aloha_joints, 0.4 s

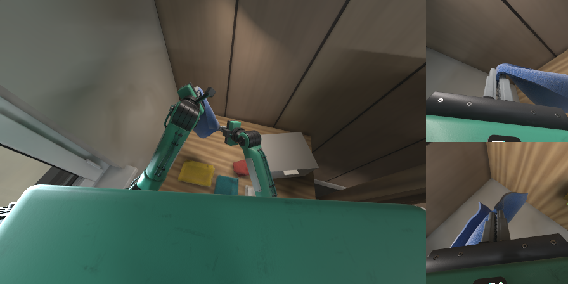R joints 3 0 -19 111 20 -60 97, 578 -17 1108, 65 53 -54, -67 7 -74, 2. L joints 19 7 -31 125 -20 -75 -34, 617 99 1310, 96 -3 -29, -27 -44 -85, 3. Torso joints 926. Base. Head 3 58. Camera 123 3 1702, 53 3 -85, 5 -100 0
[0.340, 0.121, -0.537, 2.187, -0.347, -1.300, -0.594, 0.03, 0.058, -0.008, -0.329, 1.935, 0.353, -1.041, 1.692, 0.02, 0.926, 0.000, 0.000, 0.000, 0.052, 1.012]

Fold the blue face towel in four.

[0.448, 0.196, -0.610, 2.182, -0.212, -1.409, -0.813, 0.04, 0.052, -0.021, -0.351, 1.908, 0.307, -1.003, 1.678, 0.00, 0.926, 0.000, 0.000, 0.000, 0.050, 1.011]
